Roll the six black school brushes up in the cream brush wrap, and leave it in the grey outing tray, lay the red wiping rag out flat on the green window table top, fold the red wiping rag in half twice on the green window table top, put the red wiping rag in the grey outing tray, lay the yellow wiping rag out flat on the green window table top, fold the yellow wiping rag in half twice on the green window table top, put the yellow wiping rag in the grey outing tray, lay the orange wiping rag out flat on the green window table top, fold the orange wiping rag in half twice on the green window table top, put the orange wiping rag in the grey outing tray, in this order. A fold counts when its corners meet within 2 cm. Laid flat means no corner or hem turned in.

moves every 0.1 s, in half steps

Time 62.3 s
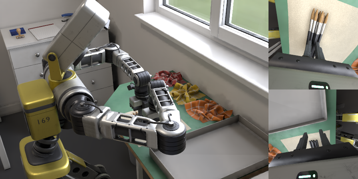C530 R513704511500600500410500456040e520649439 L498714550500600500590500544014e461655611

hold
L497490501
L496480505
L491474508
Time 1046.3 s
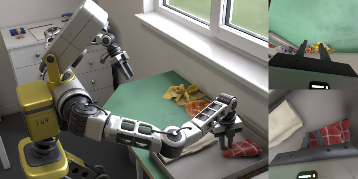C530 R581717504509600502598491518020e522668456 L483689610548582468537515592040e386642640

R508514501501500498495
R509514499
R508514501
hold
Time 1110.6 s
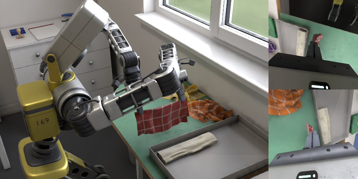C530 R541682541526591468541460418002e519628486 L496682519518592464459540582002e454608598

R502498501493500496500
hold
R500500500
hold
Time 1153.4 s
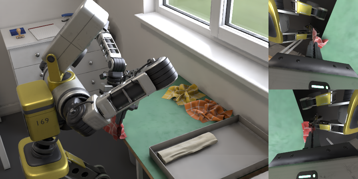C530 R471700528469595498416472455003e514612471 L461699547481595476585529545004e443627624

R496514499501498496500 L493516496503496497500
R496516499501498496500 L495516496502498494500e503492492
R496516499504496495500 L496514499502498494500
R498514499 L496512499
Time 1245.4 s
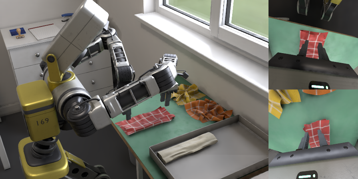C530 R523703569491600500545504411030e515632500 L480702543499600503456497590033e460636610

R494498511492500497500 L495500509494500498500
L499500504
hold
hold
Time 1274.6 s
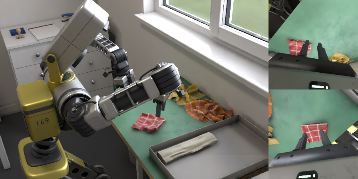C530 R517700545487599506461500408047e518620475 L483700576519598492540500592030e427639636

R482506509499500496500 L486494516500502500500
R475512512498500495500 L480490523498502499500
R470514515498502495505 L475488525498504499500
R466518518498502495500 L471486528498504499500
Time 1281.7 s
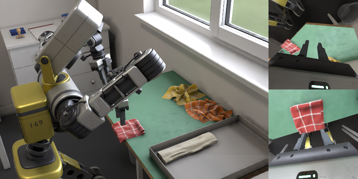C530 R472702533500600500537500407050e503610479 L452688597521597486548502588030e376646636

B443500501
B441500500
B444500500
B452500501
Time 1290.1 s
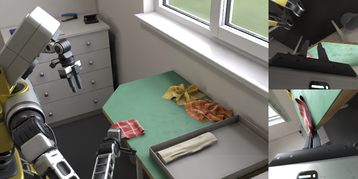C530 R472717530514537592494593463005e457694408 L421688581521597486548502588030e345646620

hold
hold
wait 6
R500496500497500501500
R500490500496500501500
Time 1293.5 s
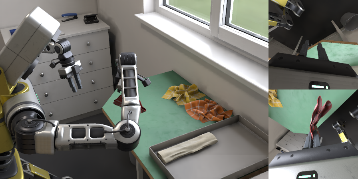C530 R482671540492591541472537411005e486658454 L421688581521597486548502588030e345646620

R508476507490500503500
R508478507492500504500
R506482506492500504500
R505486504
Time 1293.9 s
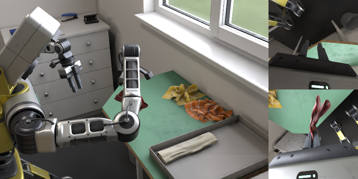C530 R484667541489593535471531409005e486653460 L421688581521597486548502588030e345646620

R503492503497500501500
hold
R500500500
hold
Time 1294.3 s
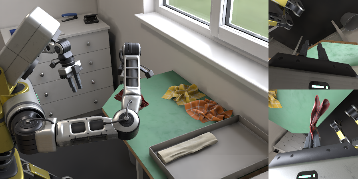C530 R484666542489593535471530409005e486652461 L421688581521597486548502588030e345646620

hold
hold
hold
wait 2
B501500500
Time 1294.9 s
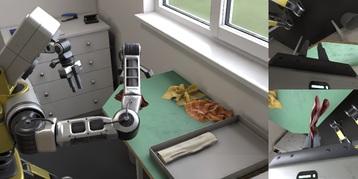C530 R484666542489593535471530409005e486652461 L421688581521597486548502588030e345646620

B507500500
B519500500
B534500500
B547500500
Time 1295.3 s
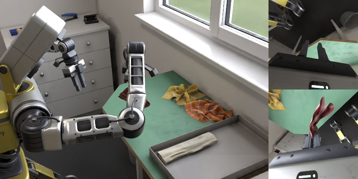C530 R490666545489593535471531409005e492652464 L427688584521597486548502588030e351646623

B555500501
B559500501
B558500501
B552500500
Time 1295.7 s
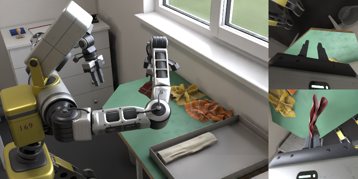C530 R512666556489593535471530409005e514652475 L449688595521597486547502588030e373646634

B542500500
B529500500
B513500500
hold
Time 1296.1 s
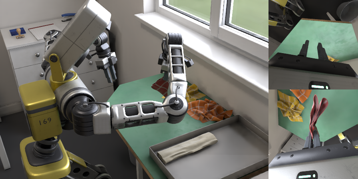C530 R525667562488593534471530409005e526652482 L461689602521597486547503588030e385646640

hold
B501500500
hold
hold
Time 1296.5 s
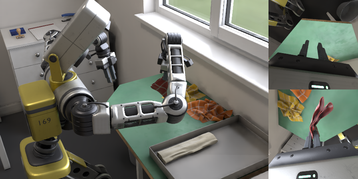C530 R524666562489593535471530409005e526652481 L461688602521597486547502588030e385646640

hold
hold
hold
hold
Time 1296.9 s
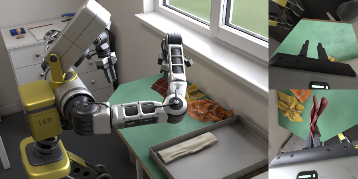C530 R524666562489593535471530409005e526652482 L461688602521597486547502588030e385646640

hold
hold
hold
hold
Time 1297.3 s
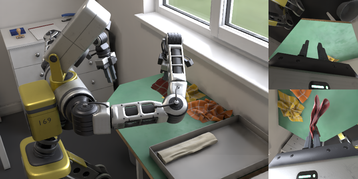C530 R524666562489593535471530409005e526652482 L461688602521597486547502588030e385646640

hold
hold
hold
hold
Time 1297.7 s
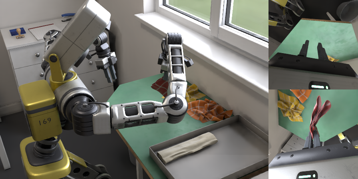C530 R524666562489593535471530409005e526652482 L461688602521597486547502588030e385646640

hold
hold
hold
hold
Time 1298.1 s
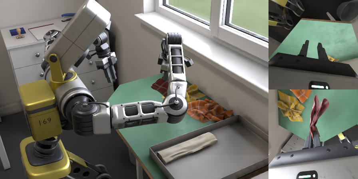C530 R524666562489593535471530409005e526652482 L461688602521597486547502588030e385646640

hold
hold
hold
hold
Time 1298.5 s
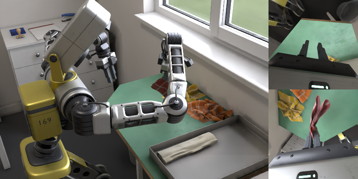C530 R524666562489593535471530409005e526652482 L461688602521597486547502588030e385646640

hold
hold
hold
hold
hold
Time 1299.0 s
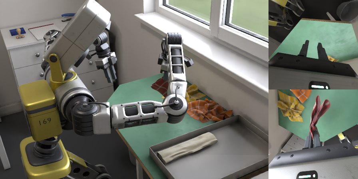C530 R524666562489593535471530409005e526652482 L461688602521597486547502588030e385646640

R515498486497508501500
R531496472496516501500e505488474
R537496466495520502500e503476465
R537496466495520502500
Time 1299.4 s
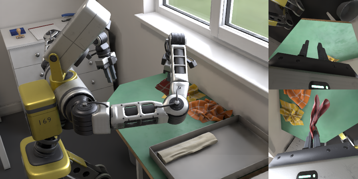C530 R529666558491594534463528412005e526650477 L461688601521597486547502588030e385646640

R537498466495518502500
R537496466495518502500
R535496465497520503500
R534498467497520503500
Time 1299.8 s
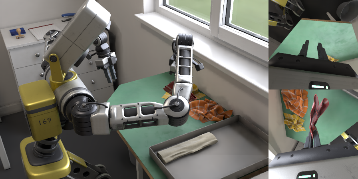C530 R537665551494595532450525417005e527648472 L461688602521597486547502588030e385646640

R536500468497518503500
R536500468495518502500
R535498465495520502500
R535498465497520503500e498486474
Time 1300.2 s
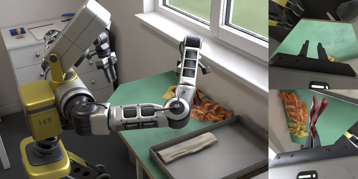C530 R545665544496595530438521424005e527648468 L461688602521597486547502588030e385646640

R535498465497518501500e498482474
R537498466497518501500e496486473
R534500467497520503500
R534500467499520504500
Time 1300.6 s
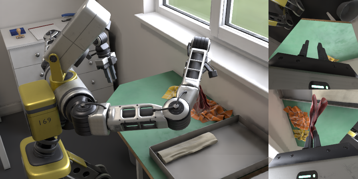C530 R552665536498596528428518433005e526645463 L461688602521597486547502588030e385646640

R535500465499518504500
R535500465497518503500
R535500465497520501500
R535500465499520502500
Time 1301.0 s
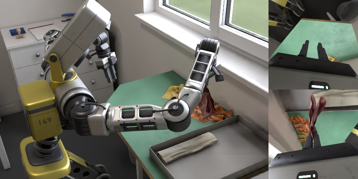C530 R560665529500596527419516443005e526644460 L461688602521597486547502588030e385646640

R535500465499518502500
R534500467499518504500
R534502467499520504500
R533502465497520501500
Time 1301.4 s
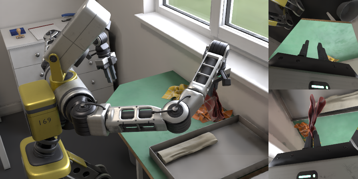C530 R567665522501596527412513455005e526644457 L461688602521597486547502588030e385646640

R533504465497520501500
R534504467499518502500
R534506467499518502500
R533506465499520502500
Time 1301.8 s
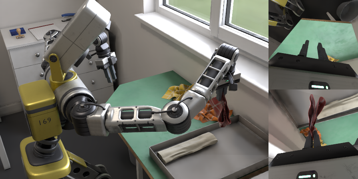C530 R575666515503597525406512468005e525643456 L461688602521597486547502588030e385646640

R533506465499520502500
R533508465499518502500
R533510465499518502500
R535510465499520502500
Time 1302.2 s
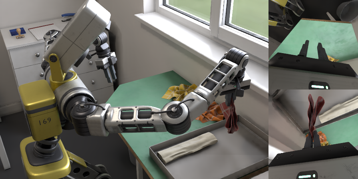C530 R582667507505597524402510481005e525643455 L461688602521597486547502588030e385646640

R535508465499520502500
R532508467499518502500
R532510467499518502500
R533510465501520503500
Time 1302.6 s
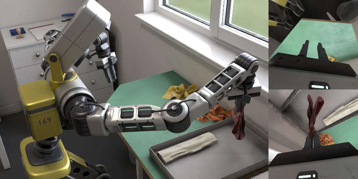C530 R589669500507597523400508495005e525642457 L461688602521597486547502588030e385646640

R532510467502520501500
R532512467500520500500
R533512465499518502500
R531512466499518502500
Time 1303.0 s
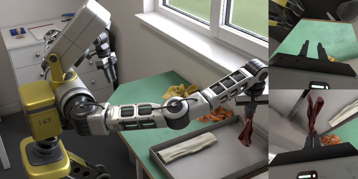C530 R596672492508597523401507509005e526641460 L461688602521597486547502588030e385646640

R519506481
hold
R502500501
hold
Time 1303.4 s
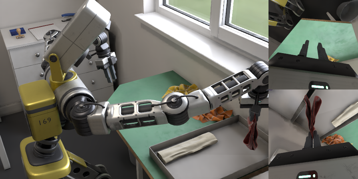C530 R599673490510597522401507513005e526640462 L461688602521597486547502588030e385646640

hold
hold
hold
hold
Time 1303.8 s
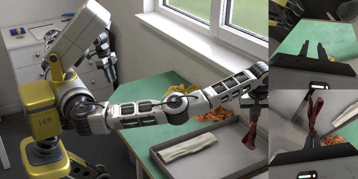C530 R599673490510597522401507513005e526640463 L461688602521597486547502588030e385646640

hold
hold
hold
hold
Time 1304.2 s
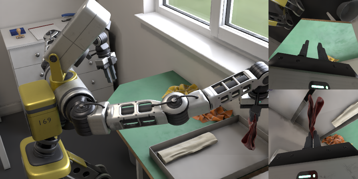C530 R599673490509597522401507513005e526640463 L461688602521597486547502588030e385646640

hold
hold
hold
hold
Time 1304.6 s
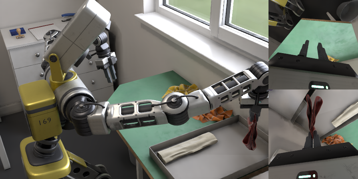C530 R599673490509597522401507513005e526640462 L461688602521597486547502588030e385646640

hold
hold
hold
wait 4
R498510499
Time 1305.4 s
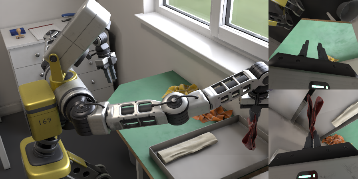C530 R599673490510597522401507513005e526640462 L461688602521597486547502588030e385646640

R497520501
R496526501
R495526502
R492526504
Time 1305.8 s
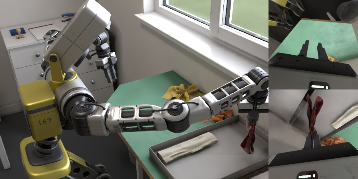C530 R598678490510597522401507513005e526644458 L461688602521597486547502588030e385646640

R492528506
R488530504501502498500
R482530502499502496500
R474530502500500494500
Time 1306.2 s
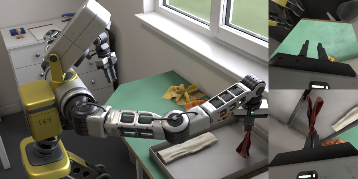C530 R594685491512597522401509514005e525649451 L461688602521597486547502588030e385646640

R471530505498500493500
R469530504497500490500
R469528504496500488500
R467528504497500484500
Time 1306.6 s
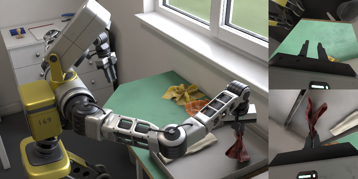C530 R588691492520596519403518514005e521654440 L461688602521597486547502588030e385646640

R466528505497500484500
R466528505497500484500
R468528506497500484500
R468526506497500484500
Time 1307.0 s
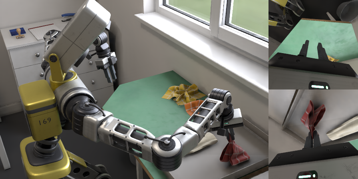C530 R581697493532593517405530513005e517657431 L461688602521597486547502588030e385646640

R468526506497500484500
R466526505495500484500
R467528504495498484500
R469526504496500482500
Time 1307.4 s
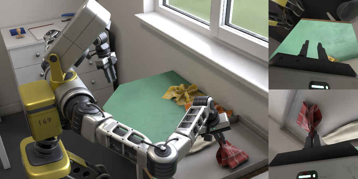C530 R574703494543589515410542512005e513659426 L461688602521597486547502588030e385646640

R471524505496500482500
R473522506495500484500
R475520504497500484500
R478518503496500486500
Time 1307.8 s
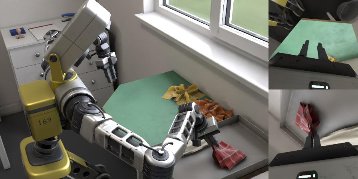C530 R568707495554583512416553511005e510660423 L461688602521597486547502588030e385646640

R480516504496500486500e493518496
R484514505496498486500e492534499
R484514503498500489500e489544501
R492508499498500493500e490534499
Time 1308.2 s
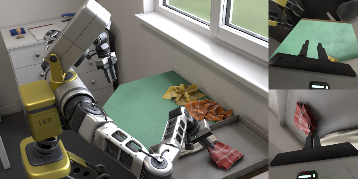C530 R564710496561579510421560509005e508667422 L461688602521597486547502588030e385646640

hold
hold
hold
R500500500500500500511
hold
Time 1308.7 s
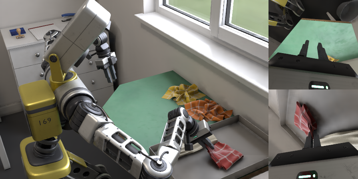C530 R565710496561578510421561509014e508668422 L461688602521597486547502588030e385646640

hold
hold
R500500500500502500510
hold
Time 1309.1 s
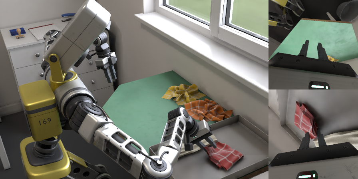C530 R565710496562578510421561509026e508668422 L461688602521597486547502588030e385646640

R500498500500500500500
R496494501
R491492501
R487488502
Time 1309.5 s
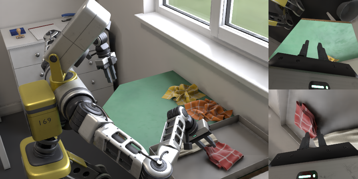C530 R564709496562578510421561509026e508668422 L461688602521597486547502588030e385646640

R482486502500500500503e497508501
R478482503e496510499
R475482504e497510501
R475478504e498506499
